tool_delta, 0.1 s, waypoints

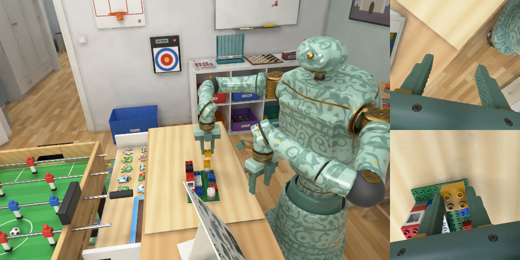R 27 668 988, 0 100 0, 100 0 9, 31. L 195 629 703, 0 100 0, 83 0 56, 60. Base. Camera 780, -2 49 87, 100 4 0

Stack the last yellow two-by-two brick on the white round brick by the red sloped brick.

R440495501501500493469 L500500500500501500500 B500500500
